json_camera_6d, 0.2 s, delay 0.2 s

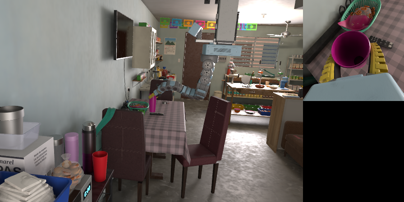R 13 -39 2640, -51 49 70, 76 -11 64, 75. Base. Camera 1629, 5 -97 -22
{"arm": {"position": [0.013, -0.039, 2.640], "rotation": [-0.391, -0.862, 0.322, 0.764, -0.109, 0.635], "gripper": 0.075}, "base": [0.000, 0.000, 0.000]}

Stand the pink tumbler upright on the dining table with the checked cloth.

{"arm": {"position": [0.017, -0.035, 2.645], "rotation": [-0.385, -0.863, 0.328, 0.772, -0.106, 0.627], "gripper": 0.063}, "base": [0.000, 0.000, 0.000]}
